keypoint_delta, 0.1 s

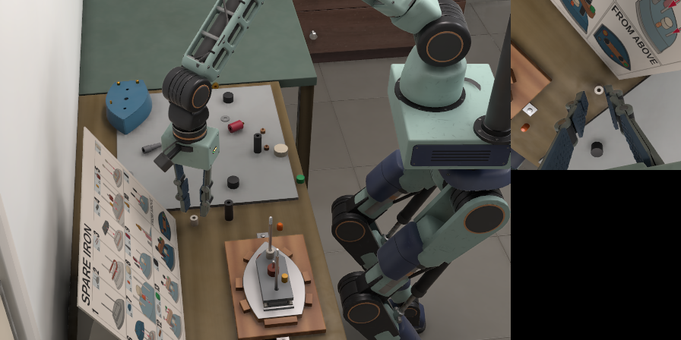R -115 1145 1186, 1 100 0, -95 1 33, 30. Base. Camera 1988, 0 66 75, 100 -1 0

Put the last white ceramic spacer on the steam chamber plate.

R497504502498500501498499502 B500500500
